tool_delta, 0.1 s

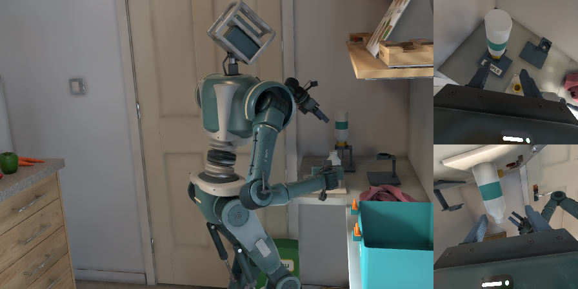R 387 562 1761, 18 11 98, -98 0 18, 79. L 439 427 2051, 68 73 10, 15 0 -99, 62. Base. Camera 675, -2 24 97, 100 6 0

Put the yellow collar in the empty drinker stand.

R497480526500511500500 L500500501 B500500500
